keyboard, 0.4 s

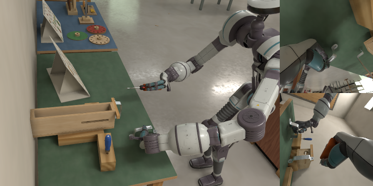R 158 889 1257, -92 14 -38, 26 -51 -82, 36, tips 26 30 154, 30 87 155, 5 85 154. L 154 1022 1031, -3 5 100, -8 -100 5, 2, tips 21 -47 153, 29 -68 155, 6 -69 154. Base. Camera 1888, 8 60 80, 99 -13 0

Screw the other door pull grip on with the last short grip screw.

R> x15 L> a2 r2 s1 i2 l5 x2 thumb 1 0 0
